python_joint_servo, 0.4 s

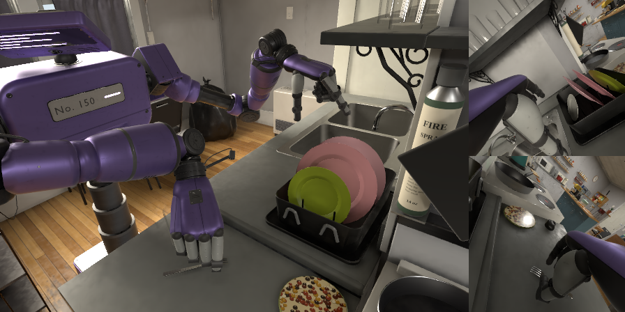R joints 103 8 -106 101 -115 99 -50, 729 -25 2, 3 -3 -100, 80 -60 4, 20, tips 29 49 196, 29 115 198, 11 76 130, -17 70 116, -37 69 104. L joints 41 51 4 121 50 -93 22, 750 571 254, 31 -2 -95, -95 0 -31, 122, tips 26 19 216, 26 -182 217, 11 -76 130, -17 -71 115, -37 -68 104. Torso joints 400. Camera 1188 -405 659, -59 65 -48, 76 65 -6
right.servo_j([1.806, 0.142, -1.855, 1.757, -2.003, 1.730, -0.880])
right.gripper.move(0.020)
right.move_thumb(0.029, 0.049, 0.196)
right.move_index(0.029, 0.115, 0.198)
right.move_middle(0.011, 0.076, 0.130)
right.move_ring(-0.017, 0.070, 0.116)
right.move_little(-0.037, 0.069, 0.104)
left.servo_j([0.715, 0.898, 0.065, 2.112, 0.876, -1.630, 0.392])
left.gripper.move(0.122)
left.move_thumb(0.026, 0.019, 0.216)
left.move_index(0.026, -0.182, 0.217)
left.move_middle(0.011, -0.076, 0.130)
left.move_ring(-0.017, -0.071, 0.115)
left.move_little(-0.037, -0.068, 0.104)
torso.move(0.400)

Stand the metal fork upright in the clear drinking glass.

right.servo_j([1.778, 0.133, -1.879, 1.755, -2.032, 1.712, -0.860])
right.move_index(0.030, 0.115, 0.198)
right.move_middle(0.010, 0.077, 0.130)
right.move_ring(-0.017, 0.070, 0.115)
right.move_little(-0.037, 0.068, 0.104)
left.move_index(0.026, -0.183, 0.218)
left.move_middle(0.011, -0.077, 0.130)
left.move_ring(-0.017, -0.071, 0.114)
